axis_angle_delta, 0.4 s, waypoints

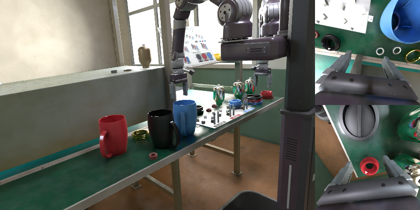R 286 -547 858, 0 1 -100, 100 -8 -1, 89. L 433 148 917, 1 1 -100, 0 100 1, 91. Base. Camera -446 1026 1197, 75 -61 -25, -65 -76 -9

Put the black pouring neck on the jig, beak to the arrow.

right position: -0.5 -5.3 -1.4; rotation: -0.05 0.03 -1.00 9.7
left position: 1.0 -9.3 -2.8; rotation: -0.97 -0.24 -0.10 0.5
base: 0.0 0.0 0.0
